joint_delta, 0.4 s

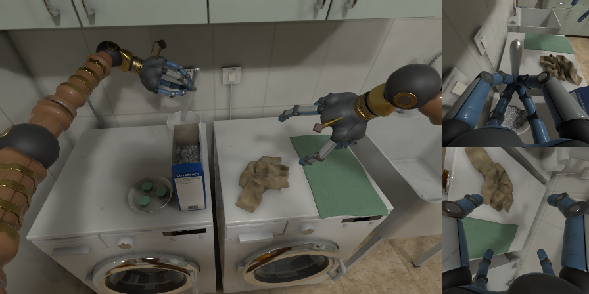R joints 82 83 -76 133 78 -72 72, 622 -329 272, 54 24 -81, 81 -42 42, 176, tips 0 -98 179, 98 0 179, 0 98 179, -98 0 179. L joints 21 79 -64 43 -61 76 -116, 936 44 266, 7 -85 -52, -66 -43 61, 5, tips 0 17 177, 20 0 177, 2 -8 178, -9 2 178. Torso joints 312. Camera 120 -10 711, 72 -7 -69, -9 -100 0

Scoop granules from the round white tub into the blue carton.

R500500500500500500500501t500501500i500500500m500500500r500500500 L502438524477522483438495t500490495i483501490m498519488r520498487
